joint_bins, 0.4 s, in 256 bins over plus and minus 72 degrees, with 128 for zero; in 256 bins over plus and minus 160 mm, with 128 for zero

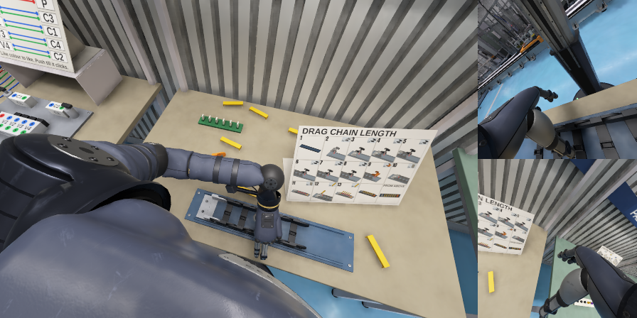R joints 88 98 -78 120 -100 65 -155, 441 -441 422, 0 0 -100, 100 0 0, 96, tips 15 -12 123, 21 106 124, 4 106 125, -13 107 122, -28 104 102. L joints 26 30 -69 105 72 -84 -85, 247 52 78, -1 0 -100, 85 53 -1, 96, tips 15 12 123, 24 -105 124, 6 -106 125, -10 -40 66, -21 -39 60. Torso joints 924. Base. Camera 107 36 759, 43 28 -86, 55 -84 0

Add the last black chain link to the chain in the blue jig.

128 128 128 128 128 128 128 255 128 128 128 128 128 128 128 128 128 128 128 128 128 128 128 116 156 129 148 128 136 122 255 128 128 128 128 128 128 128 128 128 128 128 128 128 128 128 128 128 128 128
